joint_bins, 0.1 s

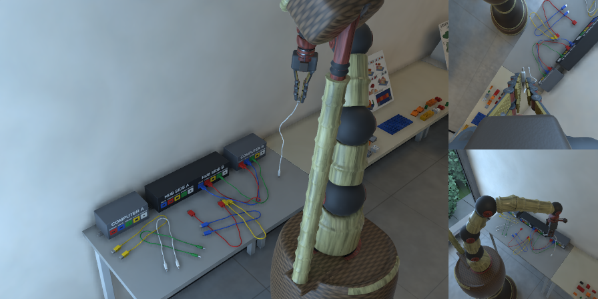R joints 29 8 17 89 0 65 -163, 527 -276 486, 0 -1 -100, 71 70 0, 10. Torso joints 341. Base. Camera -592 879 1423, 65 -46 -61, -57 -82 3

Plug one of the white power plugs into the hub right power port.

128 128 128 128 128 128 128 13 128 128 128 128
